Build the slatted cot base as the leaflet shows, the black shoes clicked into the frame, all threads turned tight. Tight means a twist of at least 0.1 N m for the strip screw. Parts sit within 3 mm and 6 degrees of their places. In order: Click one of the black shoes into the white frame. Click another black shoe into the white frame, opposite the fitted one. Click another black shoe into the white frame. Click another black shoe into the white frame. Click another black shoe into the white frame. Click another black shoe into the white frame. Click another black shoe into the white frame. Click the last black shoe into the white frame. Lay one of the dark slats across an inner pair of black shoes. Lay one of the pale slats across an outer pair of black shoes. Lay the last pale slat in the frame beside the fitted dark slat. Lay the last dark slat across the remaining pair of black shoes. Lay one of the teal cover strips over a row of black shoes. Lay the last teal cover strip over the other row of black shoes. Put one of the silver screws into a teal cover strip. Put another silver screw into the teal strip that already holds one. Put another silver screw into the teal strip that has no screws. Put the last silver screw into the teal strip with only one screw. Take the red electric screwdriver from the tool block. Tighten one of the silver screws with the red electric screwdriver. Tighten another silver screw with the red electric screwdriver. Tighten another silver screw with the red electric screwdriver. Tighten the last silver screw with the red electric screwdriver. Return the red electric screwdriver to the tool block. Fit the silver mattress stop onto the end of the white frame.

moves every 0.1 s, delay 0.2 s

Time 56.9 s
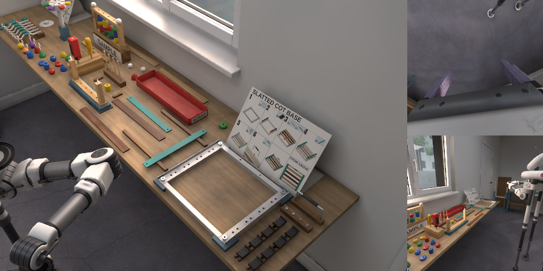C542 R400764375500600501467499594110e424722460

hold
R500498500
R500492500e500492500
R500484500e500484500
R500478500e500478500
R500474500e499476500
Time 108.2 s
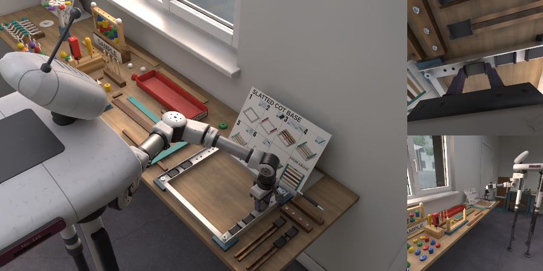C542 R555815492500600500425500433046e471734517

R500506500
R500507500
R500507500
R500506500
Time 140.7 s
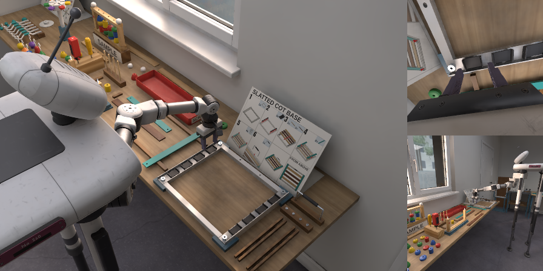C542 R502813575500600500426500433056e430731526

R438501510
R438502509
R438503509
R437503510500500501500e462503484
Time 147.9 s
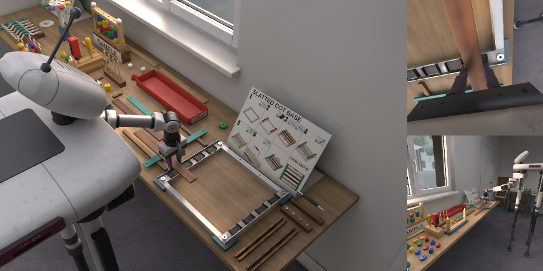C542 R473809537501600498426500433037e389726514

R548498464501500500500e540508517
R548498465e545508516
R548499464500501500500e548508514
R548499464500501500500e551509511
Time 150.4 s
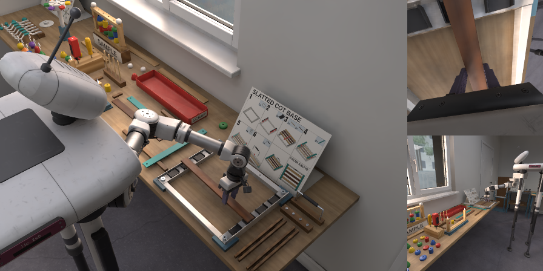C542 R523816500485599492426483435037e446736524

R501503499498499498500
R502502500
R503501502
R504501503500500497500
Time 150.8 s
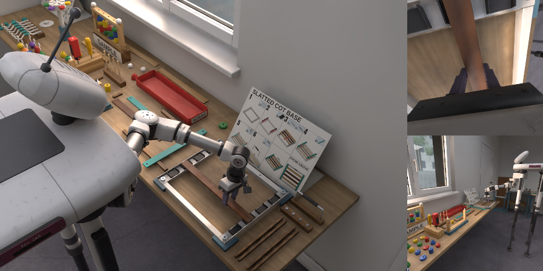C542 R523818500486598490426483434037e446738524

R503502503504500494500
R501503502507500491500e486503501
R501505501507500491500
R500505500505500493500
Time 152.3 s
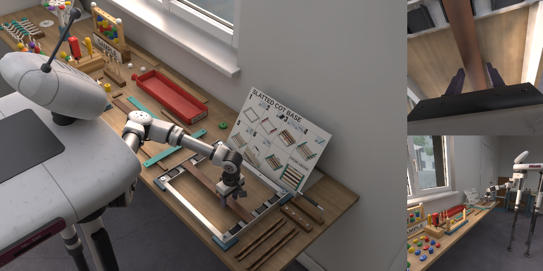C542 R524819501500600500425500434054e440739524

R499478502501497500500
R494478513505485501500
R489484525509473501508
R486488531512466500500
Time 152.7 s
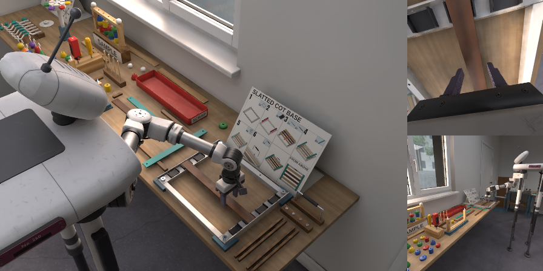C542 R524814501500600501426500432054e439736525

R485488533513464499500e490494501
R485489534514464498500e489497501
R485490533514464496500
R485491533515464494500
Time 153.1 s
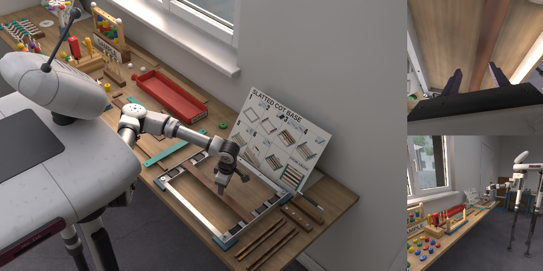C542 R517807515495598518471516406062e434731526

R485492533516464493500
R485493533516465491500
R485493533516466490500
R486493531516469490500
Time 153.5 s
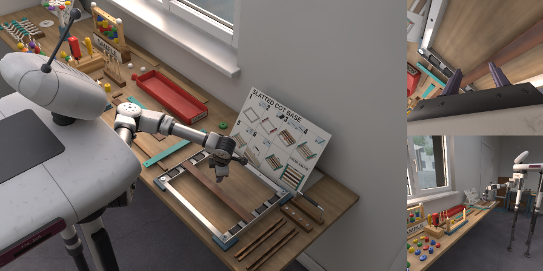C542 R511804530488592536526538411062e430731526

R488493527515473490500e494509498
R491495520511480492500e494507499
R494497512507488495500e499505499
R497499506504494498500e499501500
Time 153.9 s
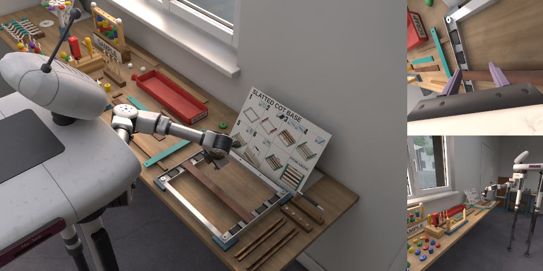C542 R505801541483586549563548438062e428733525

Re501500500
hold
hold
hold
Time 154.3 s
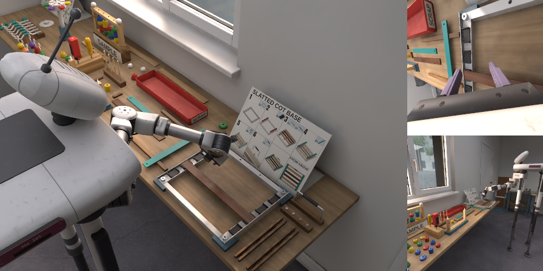C542 R504800545481583553572548450062e427734525

B501502500
B502505500
B504509500
B506513500
B508517500
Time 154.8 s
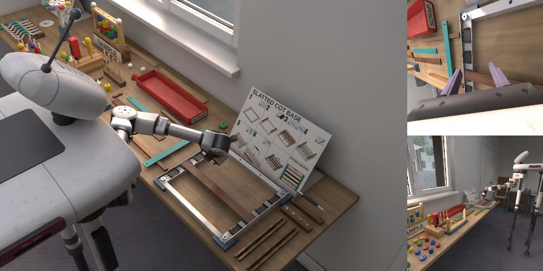C542 R503800545481583553571549450062e427734526

B509520500
B511524500
B513527501
B514529501
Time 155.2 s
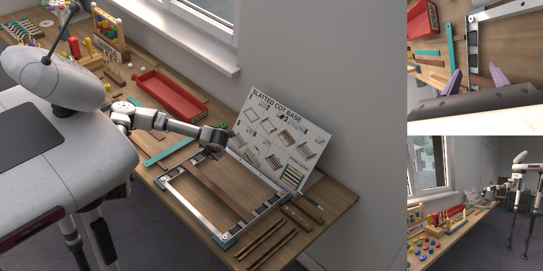C542 R501800553481583553571549450062e425734534

B515532500
B516535500
B517537500
B518538501
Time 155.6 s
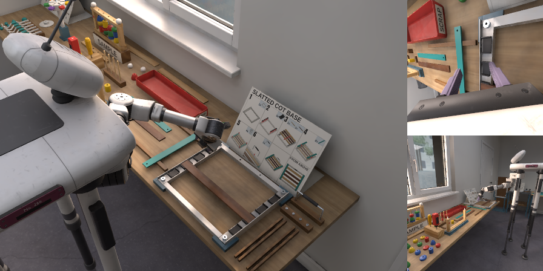C542 R497800566481583553571549450062e420734547

B519540500
B520542500
B520543500
B520544501
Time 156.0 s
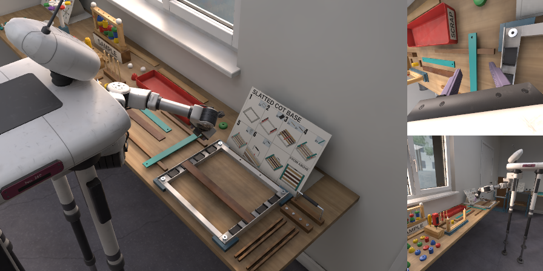C542 R492800584481583553572549450062e415734565

B521545501
B521545501
B521544500
B520543500
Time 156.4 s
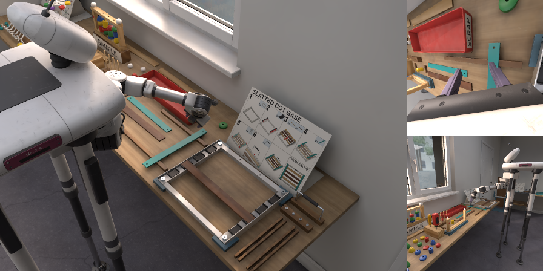C542 R485800605481583553572549450062e409734585

B520543500
B520542501
B519541501
B518539500
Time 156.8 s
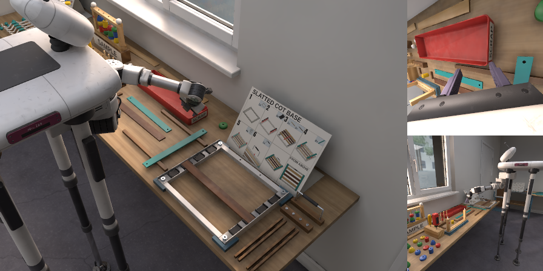C542 R479800625481583553572549450062e403734606

B517536500
B516534500
B515532500
B513529500
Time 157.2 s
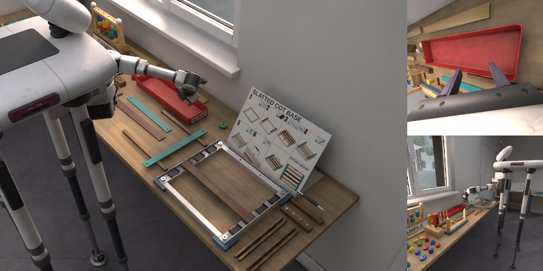C542 R473800643481583553572548450062e397734624

B512526501
B511523501
B509519500
B507516500
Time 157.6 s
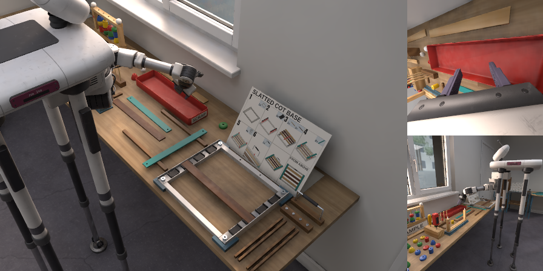C542 R469800657481583553572549450062e393734637

B506512500
B504509500
B502505500
hold
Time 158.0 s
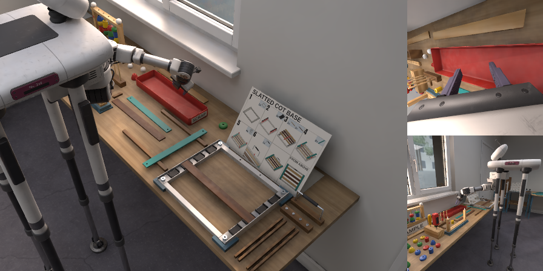C542 R467800665481583553572548450062e390734645

hold
hold
hold
hold
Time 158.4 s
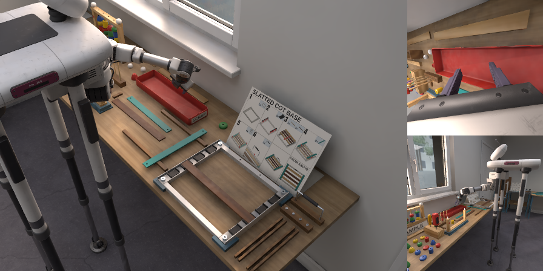C542 R466800666481583553572549450062e390734646

R497500506504494499500
R495501513508488497500e507495501
R492502521513481494500e512482503
R489501527518476492500e517480503
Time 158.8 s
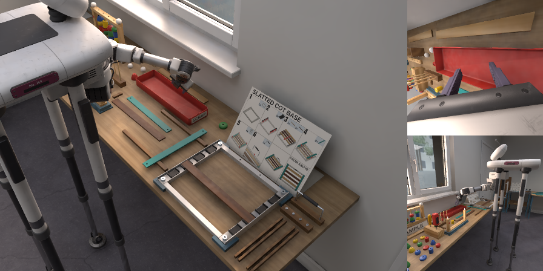C542 R465800668478581555575550457062e390734646

R487501531521474491500e518484502
R487502532523474489500e522486501
R487504533525475488500e522493500
R488506533526476489500e523501499
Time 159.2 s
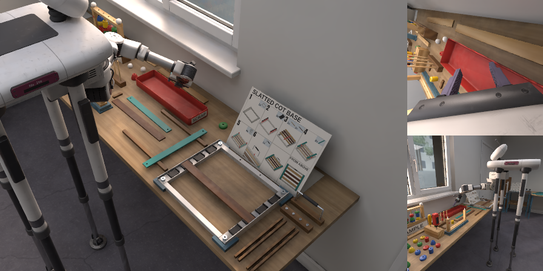C542 R460801682464565567590544507062e399726648

R491510538526478490500e526515497
R495512542524481492500
R504514542516486495500
R511516539508490497500
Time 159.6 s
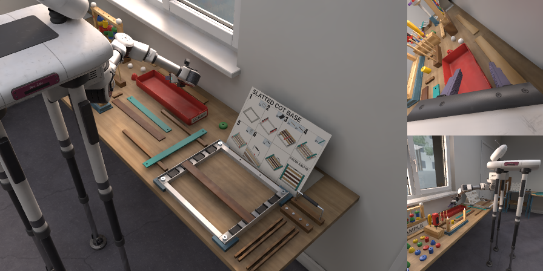C542 R456805696450546573586523545062e407728647

R512518533503492493500
R509520525500492488500
R505515513498493487500
R502509503499494489500
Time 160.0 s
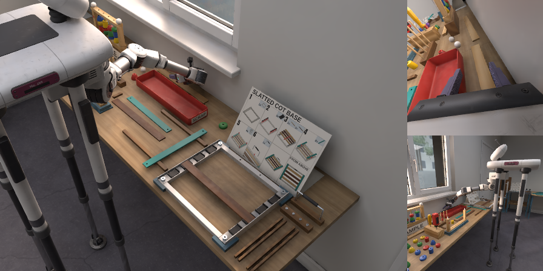C542 R459812712442542569579509561062e420739643

R501504499499497494500
R500502499499499498500
hold
hold
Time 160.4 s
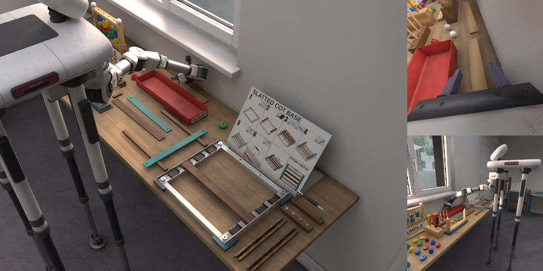C542 R460815714442551564575500567062e422743642

R501507502
R503513503
R503516502
R502516501
R500514500
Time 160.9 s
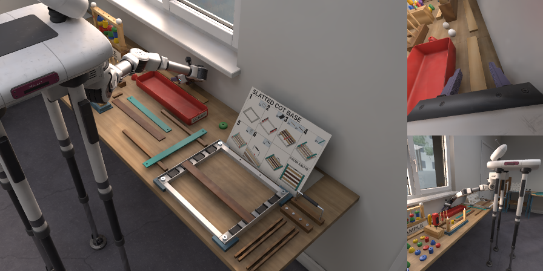C542 R460818714442551564574500567062e423745641

R500511500
R500507500
R500503500500500500497
R500503500500500499497
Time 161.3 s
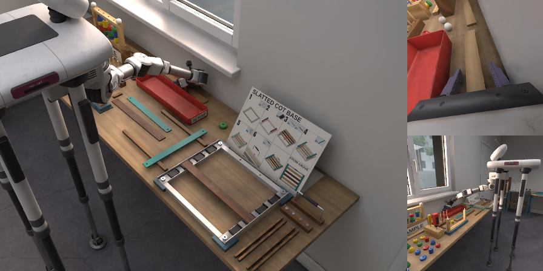C542 R460824714442551564574500567062e426748639

hold
hold
hold
hold
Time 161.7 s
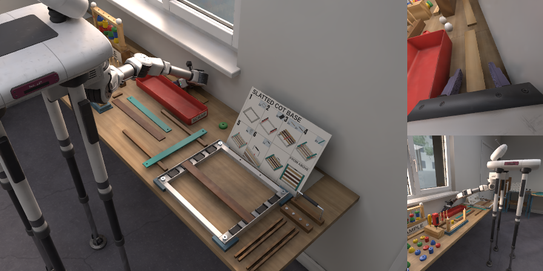C542 R460824714442550564574501567060e427749638

R501501501500501499460
R501500501500501499460
R501499501500500499460
R500499500500500499490
R500499500500500499490
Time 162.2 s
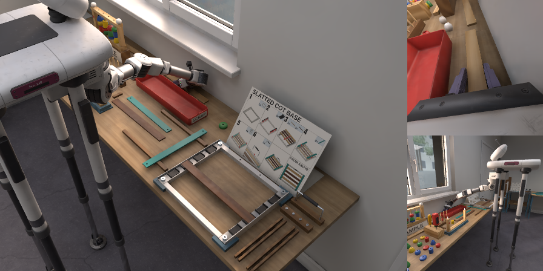C542 R460824714442550564575501567038e426748639

R500500501500500500490
hold
hold
hold
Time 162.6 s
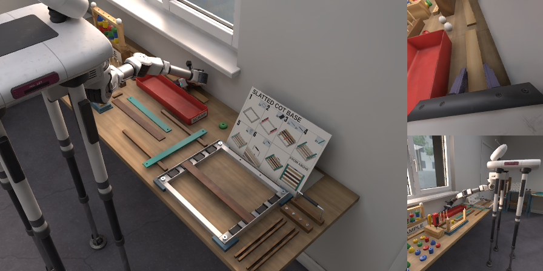C542 R460824715442551564574500567037e426748639

hold
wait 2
R500492500
R500486500
R500484500502500498500
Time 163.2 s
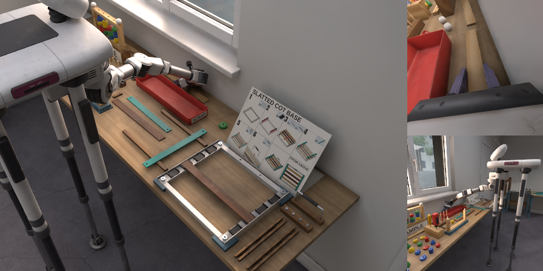C542 R461823714442551564574501567037e426748639

R500485499505500497500
R499486500507500495500
R500487499508500493500
R500486497510500490500
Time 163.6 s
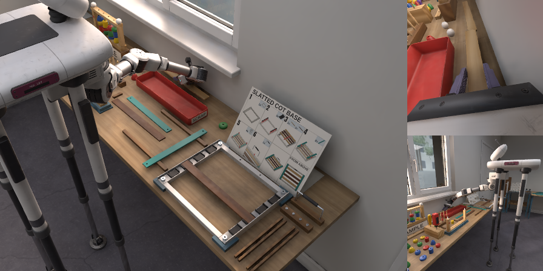C542 R461817714444549567575495566037e422744641

R502485495512500487500
R502483491510501487500
R502481486507502489500
R503480480503504491500
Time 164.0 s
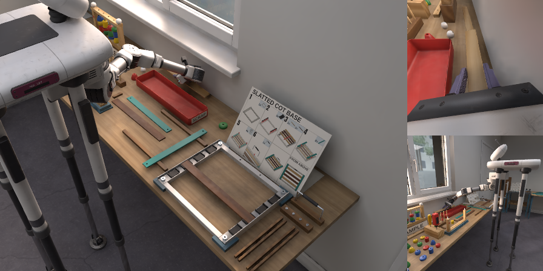C542 R461809712454547575572469563037e412739645

R504479473499506494500
R506480463493510499500
R508481456487514505500
R512484452483518510500
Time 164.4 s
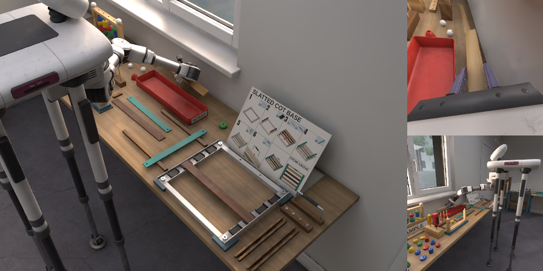C542 R463801702464550579573462557037e404734647

R516486450481521514500
R519487450480524514500
R521487451481525513500
R521487452482527512500e504478499
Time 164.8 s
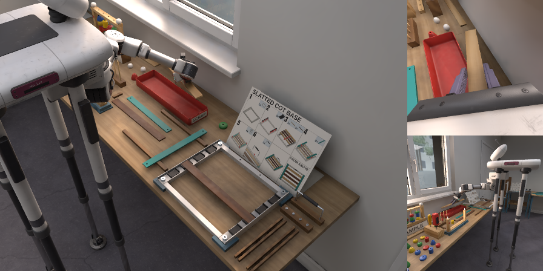C542 R469794682478565572591487540037e398725648

R522487451483528511500
R522485451484529509500
R521486450485531508500
R519484450486532507500
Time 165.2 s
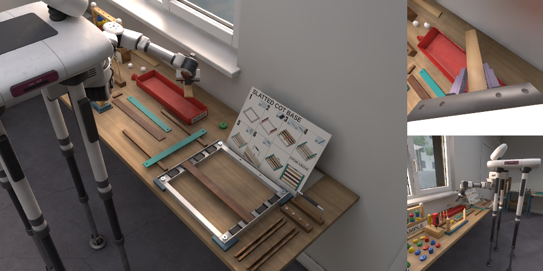C542 R478788661493580559600508501037e399716648

R518484449487532506500
R516484448488532505500
R513484447488532504500
R509485446487532503500
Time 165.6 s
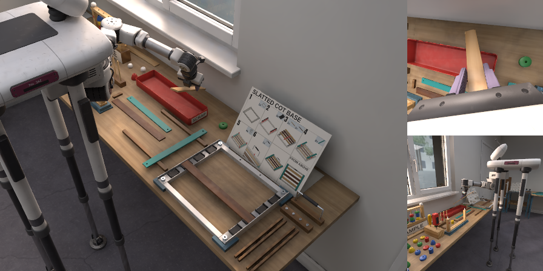C542 R487781636510591540585513449037e399709647

R506488445487532503500
R502491444486532503500
R500494442485531502500
R501497440485531500500
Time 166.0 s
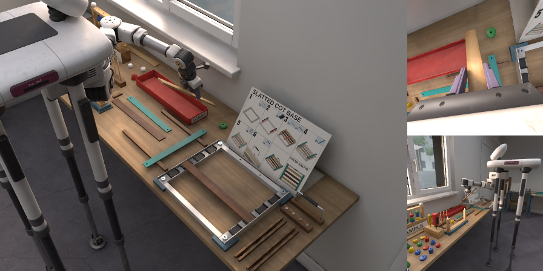C542 R489775613519597514551503414037e399709647

R505500441486530497500
R515505445487528492500
R525510449488525488500
R532514454490523486500
